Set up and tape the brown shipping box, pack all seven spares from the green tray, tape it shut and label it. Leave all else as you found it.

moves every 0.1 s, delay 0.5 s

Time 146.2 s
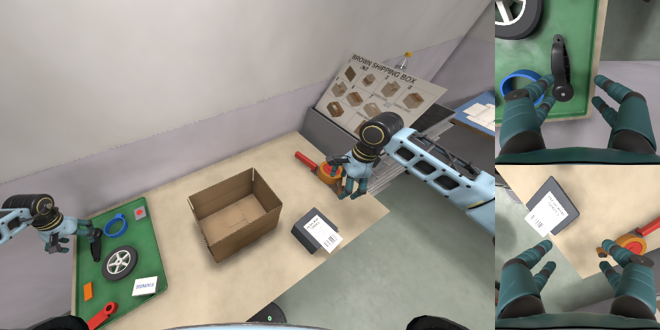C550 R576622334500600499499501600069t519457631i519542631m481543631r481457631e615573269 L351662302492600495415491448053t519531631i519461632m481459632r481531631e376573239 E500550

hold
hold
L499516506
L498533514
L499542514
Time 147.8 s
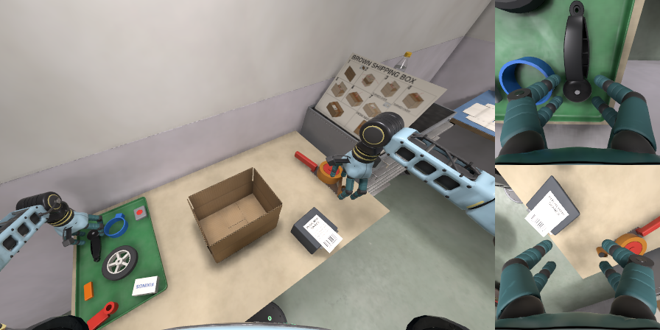C549 R576622334500600499499501600069t519457631i519542631m481543631r481457631e615573269 L352673311500600500414500448046t519531631i519469631m481469631r481531631e383586249 E500550

L490499493
L495501496
L499506498
L501511499
L502510499
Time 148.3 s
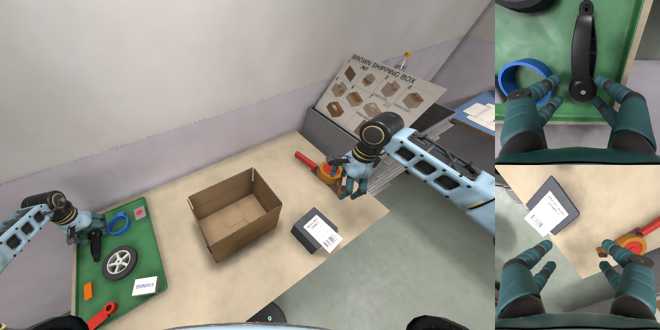C550 R576622334500600499499501600069t519457631i519542631m481543631r481457631e615573269 L353674312500600500414500448046t519531631i519469631m481469631r481531631e383587248 E500550

hold
hold
hold
hold
Lt500489500i500512500m500512500r500488500
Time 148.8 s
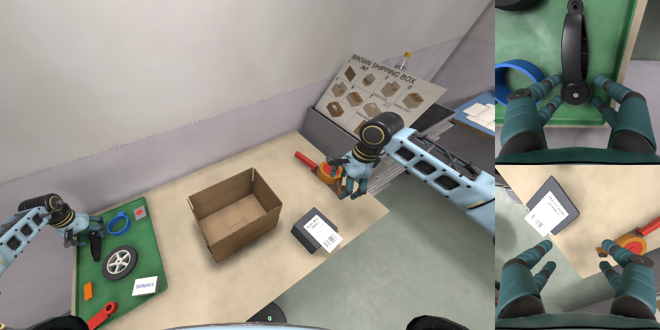C550 R576622334500600499499501600069t519457631i519542631m481543631r481457631e615573269 L351676311500600500414500448046t519531631i519469631m481469631r481531631e384587249 E500550

hold
Lt500489500i500512500m500512500r500488500
Lt500497499i500508498m500511497r500490497
Lt500487494i500524489m500529487r500472488
Lt500477488i500538477m500543475r500457476
Lt500475487i500539476m500544474r500454473
